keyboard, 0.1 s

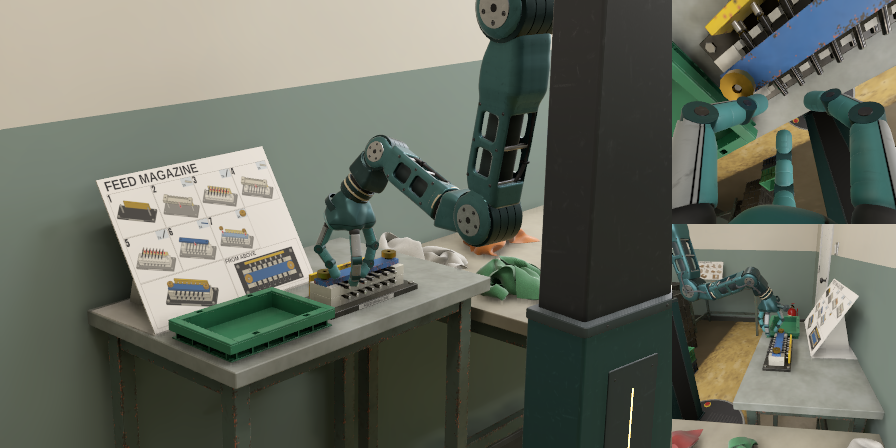R 23 627 1928, 0 100 1, 95 0 -31, 43, tips 0 -27 151, 27 16 152, -27 15 152. Base. Camera 707, 0 27 96, 100 0 0

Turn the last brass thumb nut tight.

> a7 s1 thumb 0 -1 1 B 0 0 0.1
